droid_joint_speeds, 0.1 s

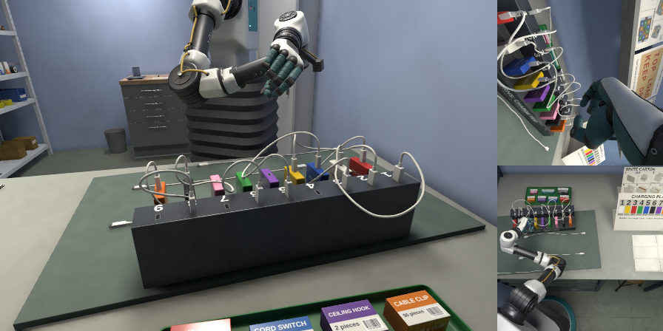R joints 0 42 115 -22 -109 31, 321 -546 244, -38 -56 -73, 66 -72 21, 8, tips 17 31 106, 18 64 108, 6 44 75, -10 40 67, -21 39 60. Torso joints 437. Base. Camera 521 -1114 347, -37 84 -39, 92 39 -2

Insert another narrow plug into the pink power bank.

[0.46, -0.72, -0.25, -0.21, -0.01, 0.34, 0.92, 0.000, 0.000, 0.000, 0.000, 0.000, 0.000, 0.000, 0.000, 0.000, 0.000, 0.000, 0.000, 0.000, 0.000, 0.000, 0.000, 0.000, 0.000, 0.00]
